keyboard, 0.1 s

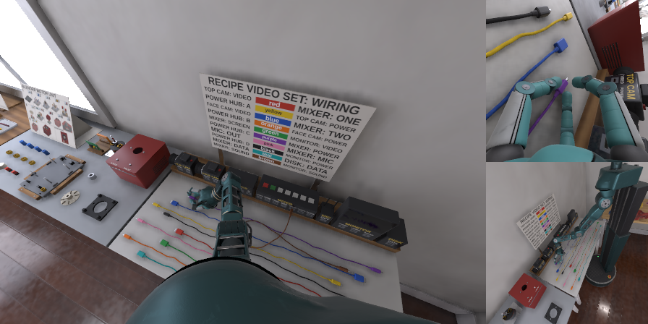R -238 768 433, -79 51 33, 10 -43 90, 21, tips 0 -19 153, 16 9 152, -16 9 153. Base. Head -18 50. Camera 794, 0 76 65, 100 0 0

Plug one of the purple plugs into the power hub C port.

> f3 x1
